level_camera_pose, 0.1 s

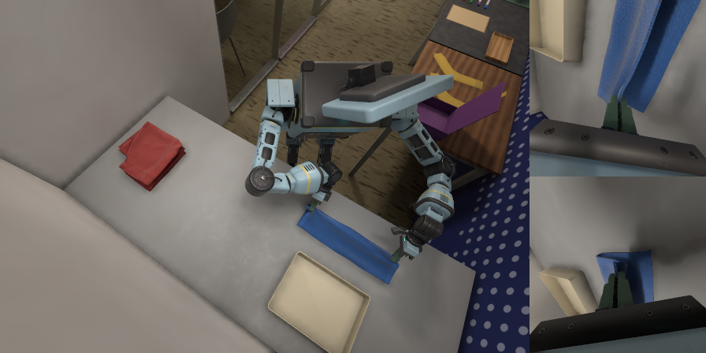R 261 1050 338, -21 86 -46, 46 50 74, 4. L 591 1049 119, -28 85 -45, 46 53 71, 3. Base. Camera 1907, 3 90 43, 100 -4 0
R565763335479586454546550574004 L648762280472585455546553571003 B500500500

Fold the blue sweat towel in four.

R566766336477584451544554572004 L649766281471583453545555570004
